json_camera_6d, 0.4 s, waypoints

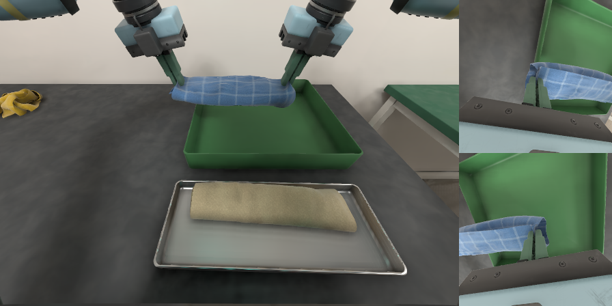R 140 -176 368, -18 51 84, 98 10 15, 3. L -125 -177 369, 19 51 84, 98 -9 -16, 3. Base. Head 0 49. Camera 312, 0 -66 -75
{"right": {"position": [0.140, -0.176, 0.368], "rotation": [0.012, -0.852, 0.523, 0.984, 0.104, 0.147], "gripper": 0.003}, "left": {"position": [-0.125, -0.177, 0.369], "rotation": [0.002, -0.858, 0.514, 0.983, -0.094, -0.161], "gripper": 0.003}, "base": [0.000, 0.000, 0.000], "head": [0.001, 0.850]}

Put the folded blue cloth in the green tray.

{"right": {"position": [0.141, -0.177, 0.367], "rotation": [0.012, -0.852, 0.523, 0.985, 0.101, 0.142], "gripper": 0.000}, "left": {"position": [-0.127, -0.178, 0.369], "rotation": [-0.001, -0.859, 0.513, 0.984, -0.094, -0.154], "gripper": 0.000}, "base": [0.002, -0.046, 0.001], "head": [0.002, 0.847]}
